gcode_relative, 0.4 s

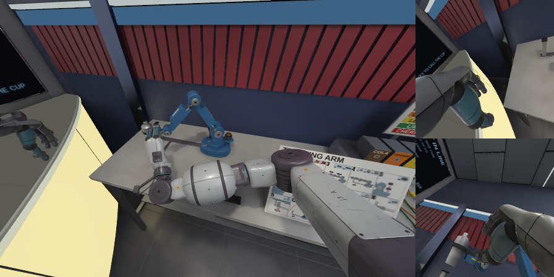R 665 267 1093, 93 31 -19, 19 2 98, 45, tips 21 25 153, 30 90 154, 6 90 154. L 540 641 1115, 0 0 -100, -86 -50 0, 58, tips 21 -19 153, 30 -97 155, 5 -98 154. Base. Head 3 39. Camera 186 4 1483, 78 4 -63, 5 -100 0

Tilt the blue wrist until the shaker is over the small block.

T1 G91 G1 X-49.0 Y-15.6 Z34.5 A-0.1 B0.3 C-0.3 S44.5
T2 G91 G1 X0.0 Y0.0 Z0.0 A0.0 B0.0 C0.0 S57.9
